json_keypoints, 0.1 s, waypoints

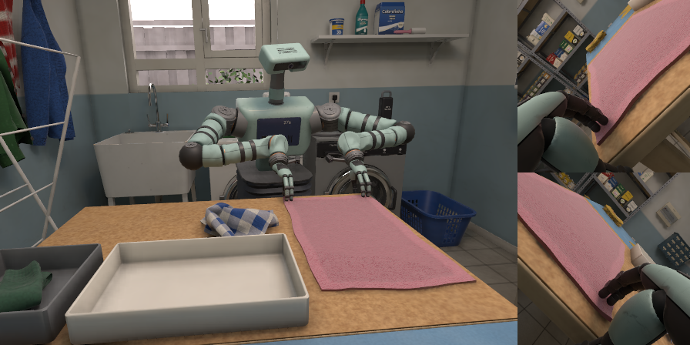R 520 -64 824, 28 -2 -96, 96 -6 28, 56, tips 13 6 105, 18 74 105, 4 76 105. L 539 174 824, 28 -2 -96, -96 6 -29, 54, tips 13 -10 105, 18 -76 105, 3 -77 105. Base. Camera 1457 -319 1161, -95 17 -25, 18 98 -2
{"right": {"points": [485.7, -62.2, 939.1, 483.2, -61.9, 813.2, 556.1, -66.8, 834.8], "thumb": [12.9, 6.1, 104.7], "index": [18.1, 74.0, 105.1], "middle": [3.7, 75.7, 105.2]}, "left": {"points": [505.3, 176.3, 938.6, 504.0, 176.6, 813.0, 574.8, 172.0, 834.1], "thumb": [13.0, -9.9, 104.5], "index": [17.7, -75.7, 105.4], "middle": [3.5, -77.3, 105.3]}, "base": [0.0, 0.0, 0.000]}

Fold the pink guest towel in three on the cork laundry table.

{"right": {"points": [478.8, -60.8, 940.2, 486.9, -62.0, 817.6, 536.9, -65.0, 832.0], "thumb": [13.0, 13.4, 104.7], "index": [18.2, 66.5, 105.1], "middle": [3.7, 69.2, 105.4]}, "left": {"points": [498.2, 177.7, 938.5, 497.4, 177.4, 813.5, 564.7, 173.2, 832.7], "thumb": [13.1, -16.0, 104.6], "index": [17.7, -76.4, 105.0], "middle": [3.7, -77.6, 105.2]}, "base": [0.3, 0.0, 0.000]}
